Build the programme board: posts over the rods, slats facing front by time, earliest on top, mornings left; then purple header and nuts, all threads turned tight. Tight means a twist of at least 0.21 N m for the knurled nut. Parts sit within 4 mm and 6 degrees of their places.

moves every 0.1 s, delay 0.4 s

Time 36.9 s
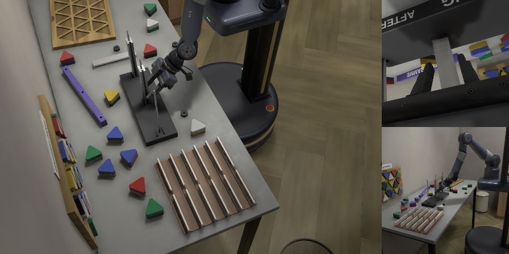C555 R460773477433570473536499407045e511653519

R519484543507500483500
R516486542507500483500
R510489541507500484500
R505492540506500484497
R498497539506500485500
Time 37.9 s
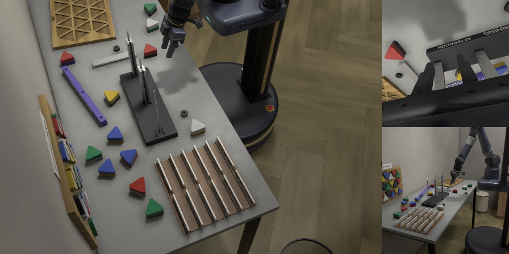C555 R478756513472595489536500407042e515625551

R464516529507499483500
R460519522507499483500
R459521515507499485500
R458523509507500485500
R458523506506500486500
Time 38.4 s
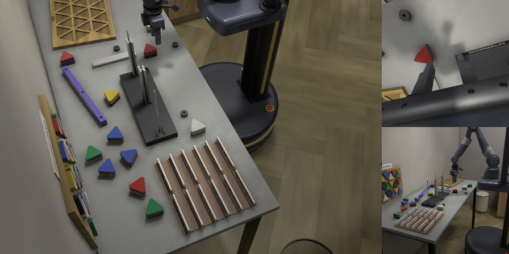C555 R466760534502600500536499407042e498628559

R459522505506500487500
R464521504505500488500
R476521502503500492500
R489516501501500497500
R497507501
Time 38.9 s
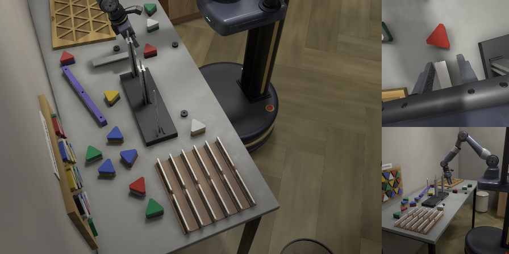C555 R443772542532594512537499407042e472651557

hold
hold
hold
hold
R500505500
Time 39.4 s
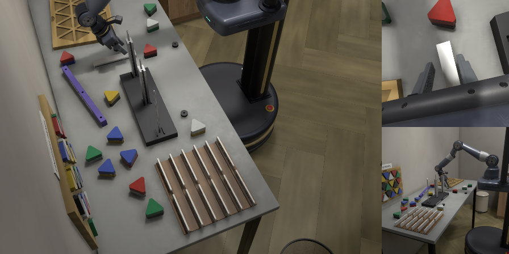C555 R432781543544588517536499407042e461669556

R500512499
R500518499500501500500
R500519499
R500517500
R500513500
R500507501
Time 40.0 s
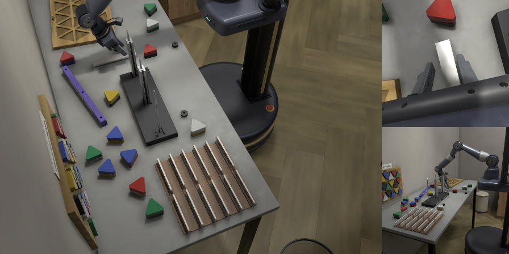C555 R432784543544588517536499407042e460671556

hold
hold
R501499501500500500460
R501499500500500500460
R501500500500500500460
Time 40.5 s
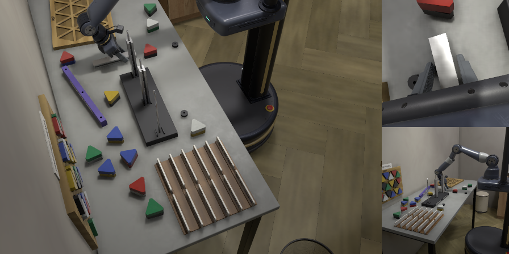C555 R431792543544588516536499407042e458678555

R501500501500500500467
R501500501
hold
hold
hold
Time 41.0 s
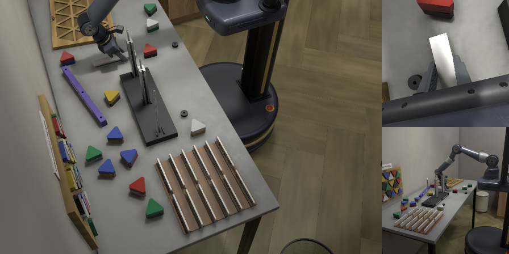C555 R431792543544588516535500407030e459678555

R501489501
R501477501
R503463499499500502500
R508455498499500505500
R517453495497500509500
R526458492495500513500
R530461491494500516500
R532462491493500516500
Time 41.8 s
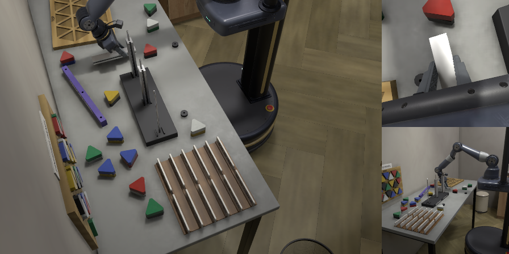C555 R432783543543589516535499407029e461670556

R531462491493500516500
R531462491494500516500
R531461490494500516500
R529462487493500516500
R524464479493500516500
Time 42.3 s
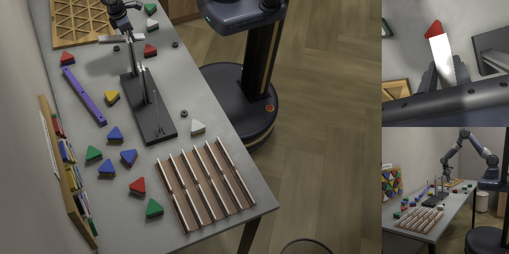C555 R445761538520598508536500407029e482639559

R519465471494500517500
R515469463494500517500
R513473457493499517500
R512479455493499516500
R514482454493500516500
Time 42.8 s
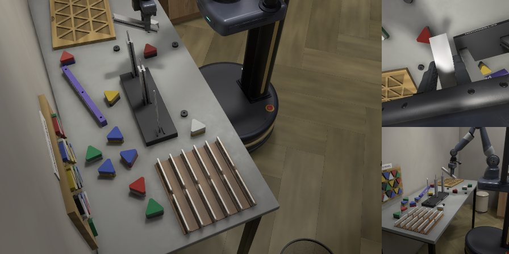C555 R461741530489599495536500407029e511620567

R515483452493500516500
R515484452493500516500
R515484452493500517500
R516484453492500517500
R516484454492500517500
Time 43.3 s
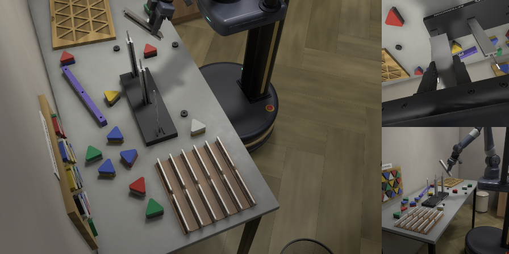C555 R468727507459590485536501407029e525616567

R516483453493500517500
R516482452493500517500
R515483456493500516500
R512486466494500513500
R508490477496500509500
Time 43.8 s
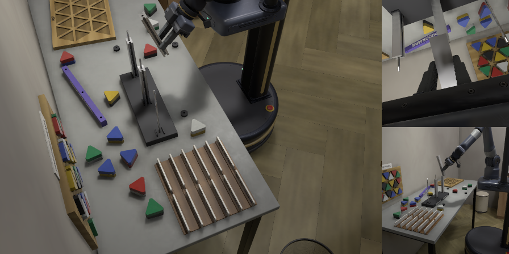C555 R477719480434570474536500407029e530620555

R504495489
hold
R500498501500499501500
hold
R500499501
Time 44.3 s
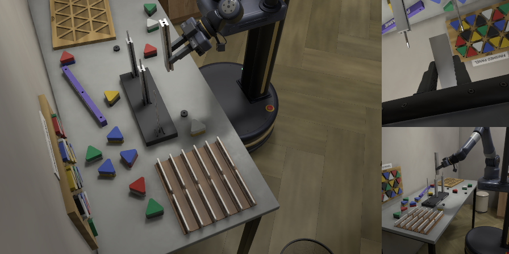C555 R484711459418548468536500407029e536627540

hold
hold
R499499501
hold
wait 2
R495500495
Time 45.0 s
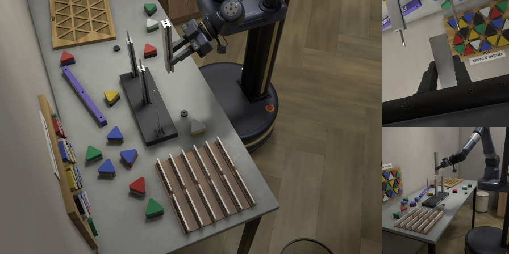C555 R484711458418547468537500407029e536627540

R489502486
R482504475
R478504469
R479506471
R484508478
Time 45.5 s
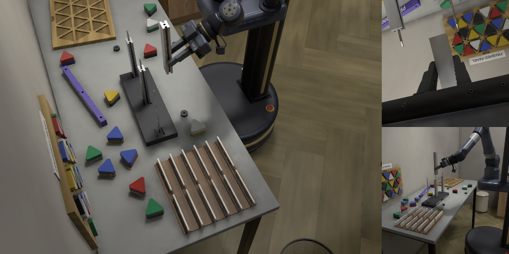C555 R483711456418547468537500407029e536628539

R491509488
R497508496
R500508500
R500506502
R500503502
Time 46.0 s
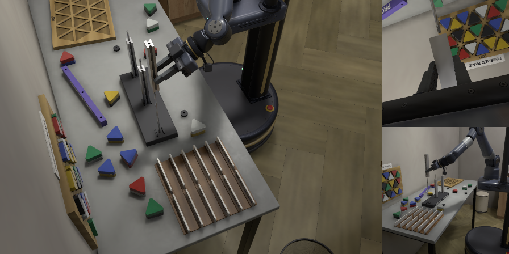C555 R473716442418547468537500407029e531636528

R500500501500500499500
hold
hold
hold
hold
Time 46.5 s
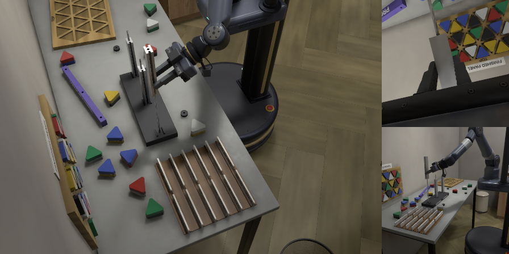C555 R472719441418547468537500407029e530639526

R501498502
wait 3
R500509501
R500520501
R500532501500500501500
R501540502
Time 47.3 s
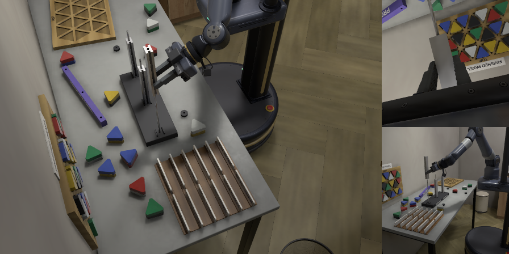C555 R472719441418548468537500407029e530639526

R501545502
R500545501
R500544501
R500545502
R501544502
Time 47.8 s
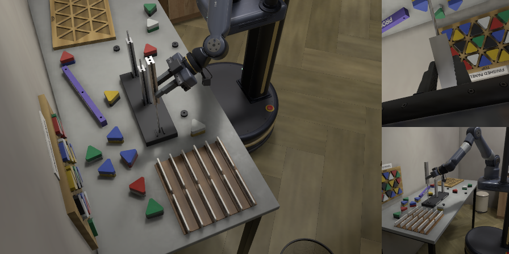C555 R472732441418547468537500407029e529645520

R501542501
R500539501
R500534502
R500523502
R501516502
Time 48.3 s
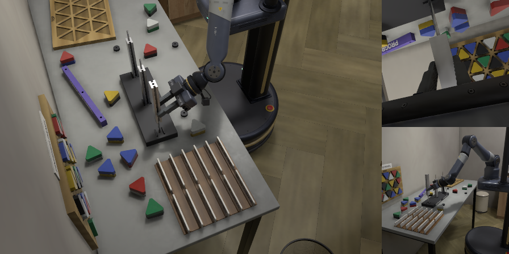C555 R472758441418547468537500407029e528662509

R500507501
hold
hold
R500500501500500500516
hold
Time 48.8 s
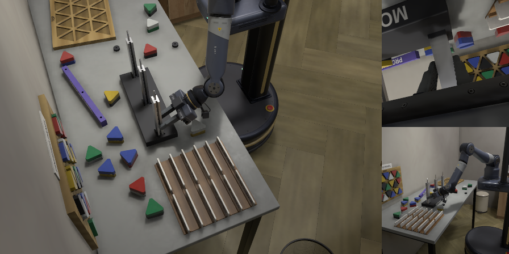C555 R473774441418547467537500407029e527674504

hold
hold
hold
hold
hold
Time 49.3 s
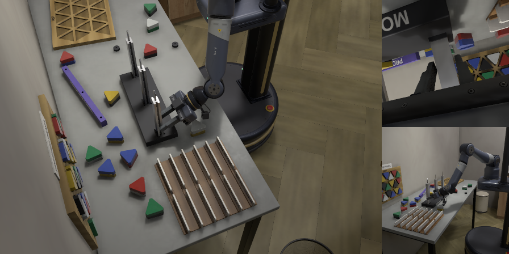C555 R473775441418547467537500407040e527675504

hold
R505496503
R513491506
R523486512500500499505
R533482517501499497500
R538480523502498495510
R540480527503498492500
R540482530505497490513
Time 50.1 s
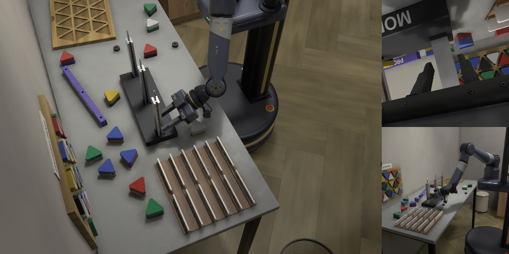C555 R475773442418547468537500407045e529673504

R540482531505496490500
R540482532505496489514
R540483531505497489500
R540483530506497490513
R540482531506496490500
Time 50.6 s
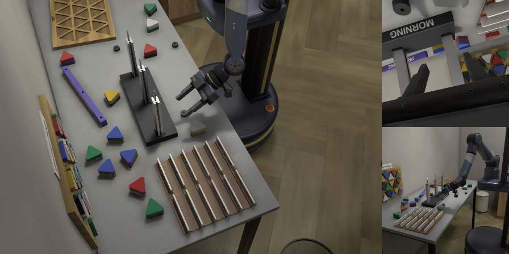C555 R495764454425557467541500409069e539655512

R540482531506496489513
R539483530506496489500
R534485526505497491507
R527488521504498493500
R517493513503498495500
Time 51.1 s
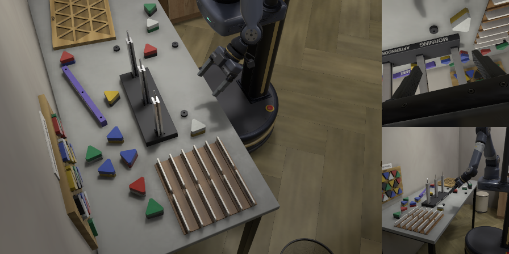C555 R517754470440573468547500412094e547636528

R507497506
hold
hold
hold
hold
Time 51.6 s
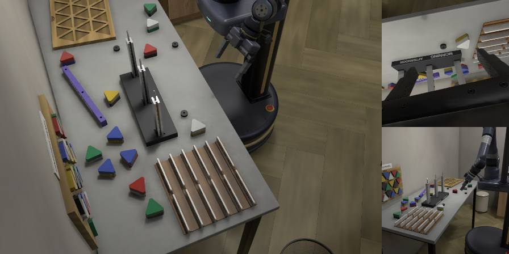C555 R534747482453584471552500415110e551626542

R499500500
R498500500
hold
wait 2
B500503500
B501511500
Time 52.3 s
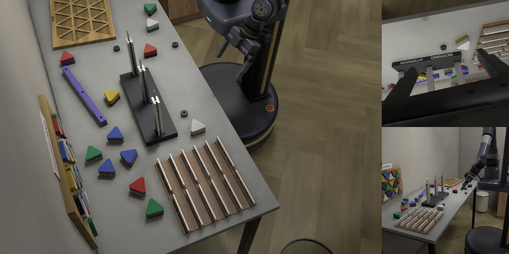C555 R534747482454584471552500415110e550626543

B502522500
B504534500
B505544500
B506553500
B506558500
B506563500
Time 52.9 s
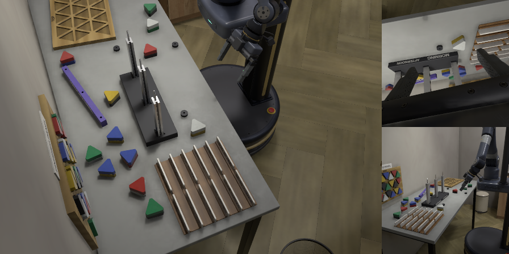C555 R535747476454584471552500415110e552626538

B506565500
B507565500
B507562500
B506557500
B505551500
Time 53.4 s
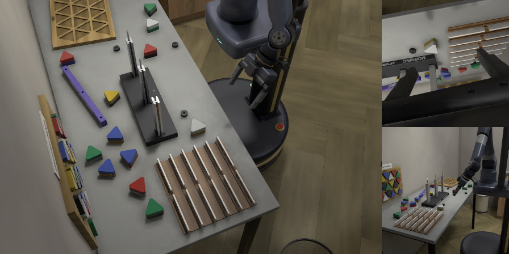C555 R544747447454584471552500415110e560626510

B504543500
B503532499
B502522499
B501510500
hold
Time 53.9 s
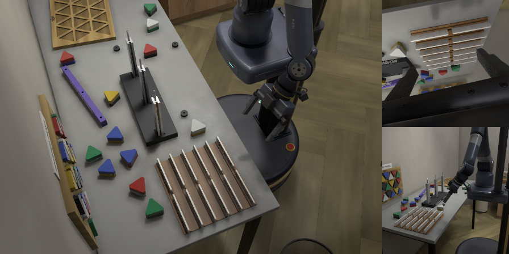C555 R553747416454584472552500415110e569626479

hold
hold
hold
hold
hold
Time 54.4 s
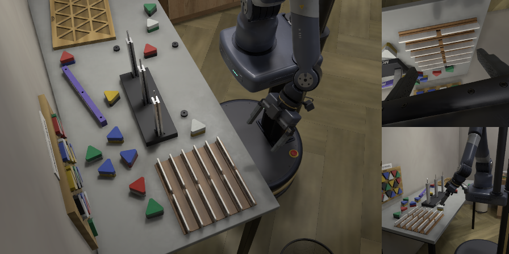C555 R555747409454584471552500415110e572626469

R498493507500496500500
R497486514500492500500
R496477522500487499500
R495471527500483499500
R495468530500481500500
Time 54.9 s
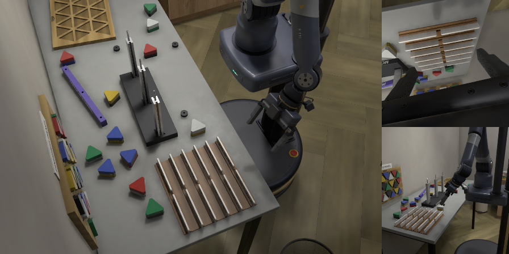C555 R555747409454584471553500415110e572626469

R495469530500482500500
R494469528500481499500
R493471524501481499500
R492473518501481500500
R491477510501482500500
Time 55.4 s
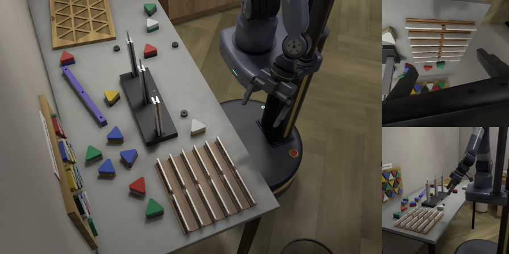C555 R553733422464584460575500434110e566616491

R489480502501482500500
R487482496500482500500
R485485489500482500500
R484487483500482500500
R482489476500481501500
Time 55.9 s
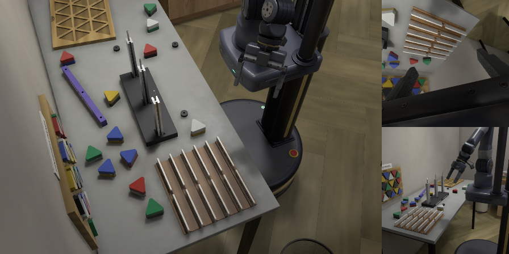C555 R549719432481585451593499463110e560613522

R480492471500481501500
R477495470500480500500
R477498473500481500500
R475502477499481500500
R474506482499481501500
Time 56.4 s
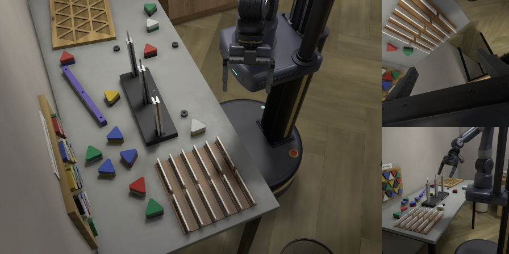C555 R540712423498585448600500496110e562612521

R473509486500481501500
R472512490500481501500
R470516494500481500500
R469519497500481500500
R469522500500481501500
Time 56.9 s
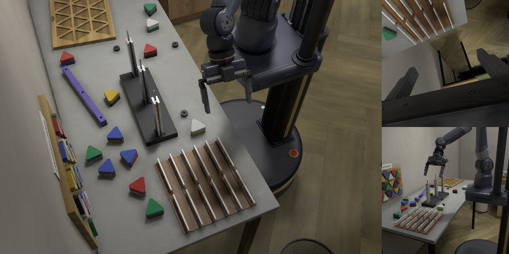C555 R526713410516585451595500531110e552614501

R469522501499481501500
R468523501499481500500
R467523502500481500500
R468522502500482501500
R468522502500482501500
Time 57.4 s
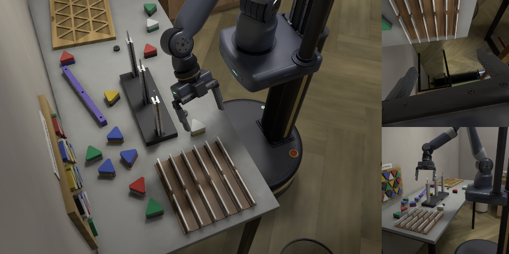C555 R510723408532586460578500563110e536621485

R468523501500482501500
R467523501500481501500
R468522502500481501500
R468522503499482500500
R468522502499482500500
